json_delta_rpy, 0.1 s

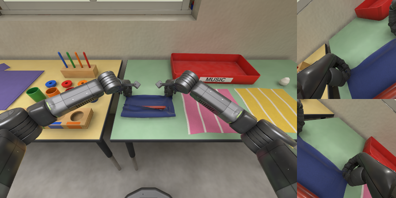R 620 -107 20, 5 7 -100, 99 11 6, 0, tips 16 45 122, 21 57 125, 4 55 124, -12 51 122, -28 53 109. L 618 112 20, 6 -7 -100, -99 10 -6, 0, tips 17 -47 122, 22 -59 126, 4 -54 124, -12 -52 121, -28 -53 109. Base. Head 0 40. Camera 142 0 511, 68 0 -74, 0 -100 0

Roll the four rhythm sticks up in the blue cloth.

{}
